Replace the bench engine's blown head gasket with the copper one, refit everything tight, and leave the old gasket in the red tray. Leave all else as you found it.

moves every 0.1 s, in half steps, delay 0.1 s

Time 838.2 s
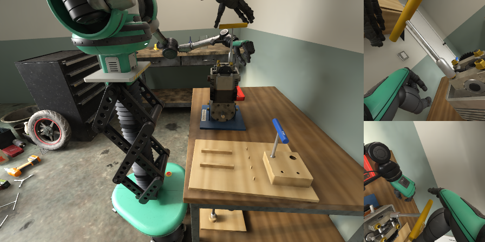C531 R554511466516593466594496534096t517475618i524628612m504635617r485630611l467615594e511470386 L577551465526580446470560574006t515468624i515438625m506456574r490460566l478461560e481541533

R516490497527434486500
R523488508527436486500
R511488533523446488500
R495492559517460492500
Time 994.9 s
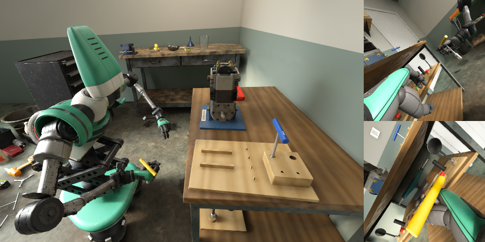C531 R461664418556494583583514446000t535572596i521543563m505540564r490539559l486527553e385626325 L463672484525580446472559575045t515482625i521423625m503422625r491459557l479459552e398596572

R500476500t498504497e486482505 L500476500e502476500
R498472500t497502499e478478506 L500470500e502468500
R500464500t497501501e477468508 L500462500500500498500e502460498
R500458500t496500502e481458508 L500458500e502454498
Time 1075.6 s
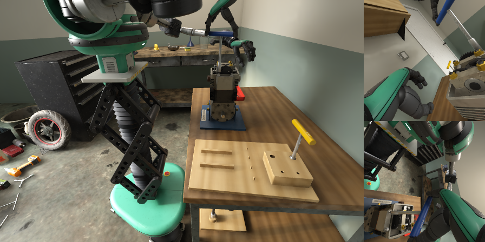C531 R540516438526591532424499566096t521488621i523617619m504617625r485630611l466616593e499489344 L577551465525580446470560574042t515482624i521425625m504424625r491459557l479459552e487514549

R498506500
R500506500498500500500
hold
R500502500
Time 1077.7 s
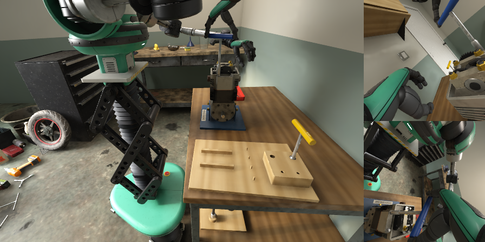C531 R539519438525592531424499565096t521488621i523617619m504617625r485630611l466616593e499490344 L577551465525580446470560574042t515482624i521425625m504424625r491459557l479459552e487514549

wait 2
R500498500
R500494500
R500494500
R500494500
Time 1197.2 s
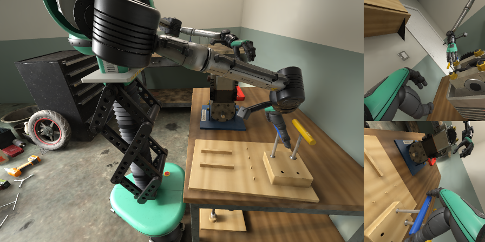C531 R575581361544590499503499600096t525484622i522617619m504640614r485630611l466616593e479505326 L577551465525580446470560574042t515482624i521425625m504424625r491459557l479459552e487513549

Rt492501500
hold
Rm500499500
hold
hold
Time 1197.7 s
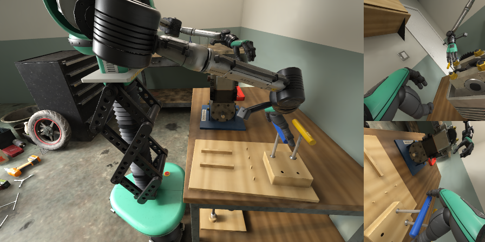C531 R575581361544590499503499600096t514485622i522617619m504635617r485630611l466616593e479505326 L577551465525580446470560574042t515482624i521425625m504424625r491459557l479459552e487513549

R500494500e502490498 L490496521
R500488500 L480490546
R498478500 L468486575
R496472502 L461480591e441482541
R498462502 L456480602e435482539
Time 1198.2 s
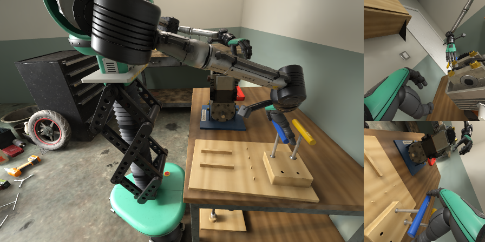C531 R575578361544590499503499600096t514486622i522617619m504635617r485630611l466616593e479503325 L572549475525580446470560574042t515482624i521425625m504424625r491459557l479459552e479510555

R498454500 L456480602e435482535
R494440500 L456482600e438478531
R484432501 L459484593e444476526
R454430506 L466484577e457478519
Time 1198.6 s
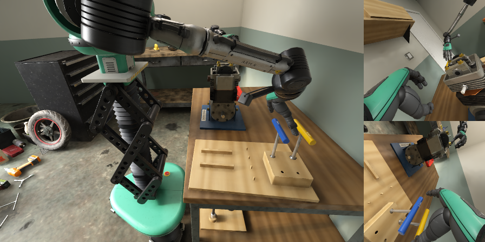C531 R574568361544590499503500600096t514486622i522617619m504635617r485630611l466616593e476497322 L564545495526580446470560574042t515482624i521425625m504424625r491459557l479459552e466506562

R421442510 L474488556e471484512
R397454514 L486492529
R389464517 L495498510
R387472517
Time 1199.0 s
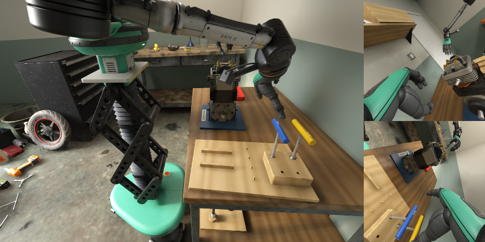C531 R561558363545589499503500600096t514486622i522617619m504635617r485630611l466616593e464493316 L560543505526580446470560574042t515482624i521425625m504424625r491459557l479459552e463504564

R389472517 L500500500502500500500
R391472517 L500500500
R397472516
R415478513
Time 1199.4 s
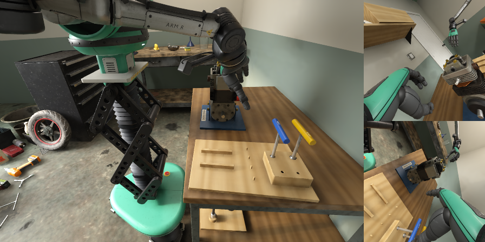C531 R536552366545589499503500600096t514486622i522617619m504635617r485630611l466616593e439489310 L560543505526580446470560575042t515482624i521425625m504424625r491459557l479459552e463503564

R439484509
R468492504
R490498501
L502500500
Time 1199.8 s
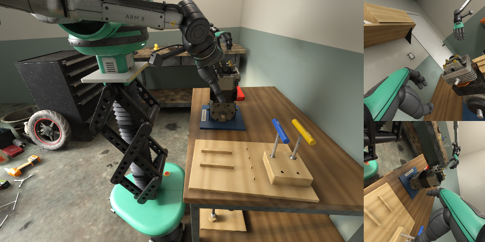C531 R525549368545589499503500600096t514486622i522617619m504635617r485630611l466616593e431488311 L559543505526580446470560575042t515482624i521425625m504424625r491459557l479459552e463503564

hold
hold
hold
hold
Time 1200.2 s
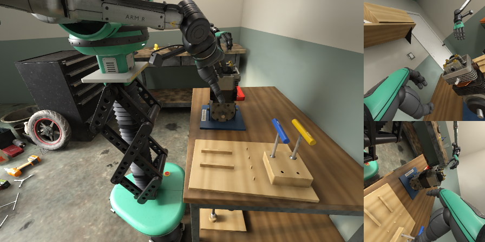C531 R525549368544590499502499600096t514486622i522617619m504635617r485630611l466616593e431488311 L560543505526580446470559575042t515482624i521425625m504424625r491459557l479459552e463503564

hold
R500500500
hold
hold
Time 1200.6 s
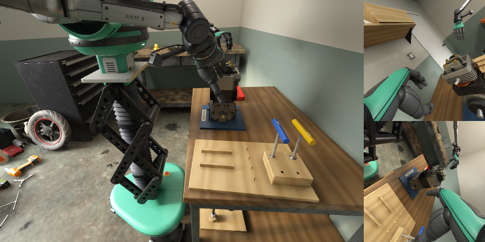C531 R525549368544590499502499600096t514486622i522617619m504635617r485630611l466616593e431488311 L560543505526580446470559575042t515482624i521425625m504424625r491459557l479459552e463503564

hold
hold
hold
hold
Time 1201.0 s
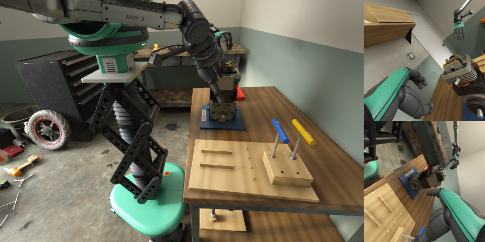C531 R525549368544590499502499600096t514486622i522617619m504635617r485630611l466616593e431488311 L560543505526580446470559575042t515482624i521425625m504424625r491459557l479459552e463503564

done
